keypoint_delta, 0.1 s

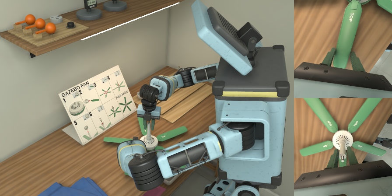R 14 966 1146, 0 100 1, 98 0 -19, 27. L -65 1071 969, 0 94 34, 91 14 -38, 48. Base. Camera 1098, 0 57 82, 100 0 0

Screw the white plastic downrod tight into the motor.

R500500500501500479500500521 L500500500
